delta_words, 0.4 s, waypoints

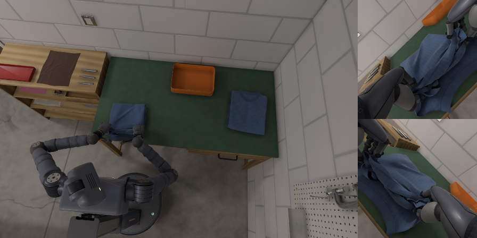R -296 1528 491, -2 99 13, -18 -14 97, 4, tips 15 46 123, 22 64 125, 4 66 125, -12 60 122, -28 61 109. L -497 1530 505, 4 99 13, -30 14 -94, 0, tips 16 -31 123, 21 -47 124, 4 -46 125, -12 -47 122, -27 -49 109. Base. Camera 2361, 0 93 36, 100 0 0

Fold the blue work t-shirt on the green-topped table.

R right 1 up 28 away 5 tipaway 0 close 4t507538475i498476490m500487495r500499500l500500500 L left 1 up 29 away 6 tipaway 1 close 1t505461480i497523487m501512493r500500500l500499500 B500500500
